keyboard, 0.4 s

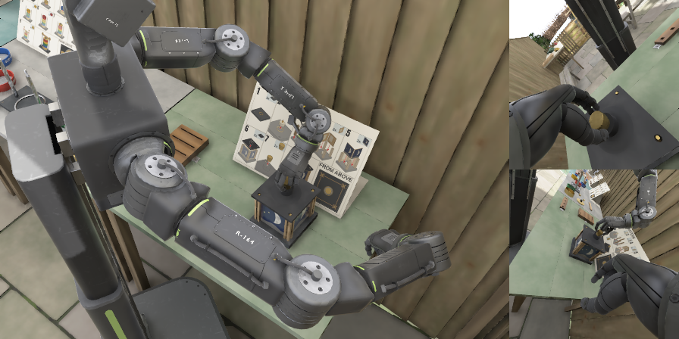R 285 966 547, 0 100 1, -44 -1 90, 18, tips 12 17 105, 13 61 105, 5 36 62, -8 33 55, -18 33 50. L 98 1028 830, -1 100 1, 65 0 76, 35, tips 13 -16 104, 20 -63 106, 5 -63 105, -8 -34 56, -18 -33 50. Base. Camera 2020, 1 76 65, 100 -1 0

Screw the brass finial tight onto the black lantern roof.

R> x1 L> a1 w1 q26 x13 thumb 0 -6 0 index 0 6 0 middle 0 5 0
